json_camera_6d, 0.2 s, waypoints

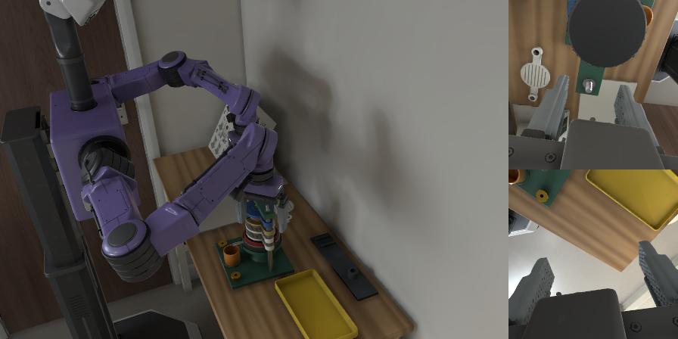R 19 122 1104, 6 85 53, 91 17 -37, 94. L -15 0 1330, 5 85 52, -95 21 -24, 52. Base. Camera 974, -6 -85 -52
{"right": {"position": [0.019, 0.122, 1.104], "rotation": [0.405, -0.504, 0.763, 0.912, 0.168, -0.373], "gripper": 0.094}, "left": {"position": [-0.015, 0.000, 1.330], "rotation": [0.316, 0.483, -0.817, -0.947, 0.208, -0.244], "gripper": 0.052}, "base": [0.000, 0.000, 0.000]}

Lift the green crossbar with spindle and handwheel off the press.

{"right": {"position": [0.019, 0.120, 1.102], "rotation": [0.414, -0.500, 0.760, 0.908, 0.172, -0.382], "gripper": 0.094}, "left": {"position": [-0.012, 0.000, 1.331], "rotation": [0.317, 0.481, -0.817, -0.947, 0.214, -0.241], "gripper": 0.052}, "base": [0.000, 0.000, 0.000]}
